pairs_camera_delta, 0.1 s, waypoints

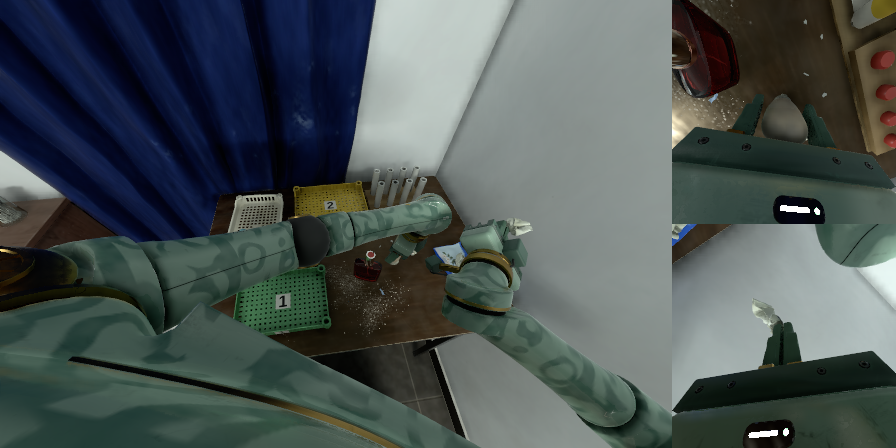R 323 9 439, 63 -47 62, -52 -85 -12, 2. L 173 82 673, -17 51 84, 52 -68 52, 55. Base. Head 24 53. Camera 637, 0 -61 -79

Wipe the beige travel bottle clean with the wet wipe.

R: position x=+0 y=+0 z=+1 grip=+1 | L: position x=+1 y=-1 z=+0 rotation rx=-0.3 ry=+0.2 rz=+0.0 grip=-6 | base forward=+0 left=+0 turn_left=+0.0 | head pan=-0.2 tilt=+0.0
